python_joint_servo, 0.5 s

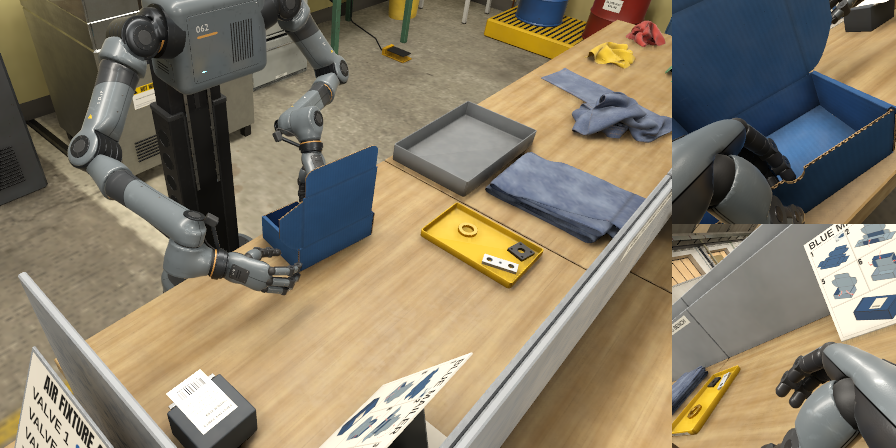R joints 21 46 -17 79 113 -48 7, 633 -232 956, -5 93 -37, 100 4 -5, 48, tips 17 15 123, 27 79 124, 6 79 124, -15 79 121. L joints 10 38 -57 122 2 -62 66, 433 7 878, -4 -25 -97, -98 18 -1, 21, tips 17 -28 124, 25 -66 125, 6 -66 125, -14 -66 121. Torso joints 734. Base. Camera 1296 -775 1804, -52 55 -65, 69 72 5
right.servo_j([0.358, 0.805, -0.290, 1.372, 1.976, -0.834, 0.116])
right.gripper.move(0.048)
right.move_thumb(0.017, 0.015, 0.123)
right.move_index(0.027, 0.079, 0.124)
right.move_middle(0.006, 0.079, 0.124)
right.move_ring(-0.015, 0.079, 0.121)
left.servo_j([0.172, 0.667, -0.999, 2.134, 0.036, -1.075, 1.155])
left.gripper.move(0.021)
left.move_thumb(0.017, -0.028, 0.124)
left.move_index(0.025, -0.066, 0.125)
left.move_middle(0.006, -0.066, 0.125)
left.move_ring(-0.014, -0.066, 0.121)
torso.move(0.734)
base.move(0.000, 0.000, 0.000)

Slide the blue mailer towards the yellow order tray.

right.servo_j([0.371, 0.804, -0.343, 1.402, 1.974, -0.786, 0.138])
right.move_index(0.026, 0.079, 0.124)
right.move_ring(-0.016, 0.079, 0.121)
left.servo_j([0.168, 0.665, -1.002, 2.136, 0.029, -1.076, 1.158])
left.gripper.move(0.000)
left.move_thumb(0.017, -0.039, 0.124)
left.move_index(0.025, -0.055, 0.125)
left.move_middle(0.006, -0.053, 0.125)
left.move_ring(-0.014, -0.058, 0.121)
